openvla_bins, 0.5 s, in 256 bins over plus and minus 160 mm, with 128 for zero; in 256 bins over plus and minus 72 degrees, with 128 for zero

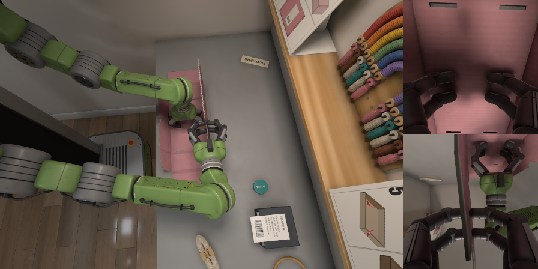R 14 -35 655, -8 -77 63, -100 10 -1, 0, tips 18 -11 128, 18 5 124, -18 8 126, -18 -9 126. L -65 -50 872, 3 35 94, 99 -10 1, 46, tips 18 31 131, 18 -31 131, -18 -30 131, -18 31 131. Base. Camera 799, -2 -35 -94

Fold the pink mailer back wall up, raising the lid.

127 129 129 128 130 127 0 128 130 127 128 126 127 128 125 126 128 131 126 128 128 128 128 128 128 96 128 128 128 128 128 128 128 128 128 128 128 128 128 128 128
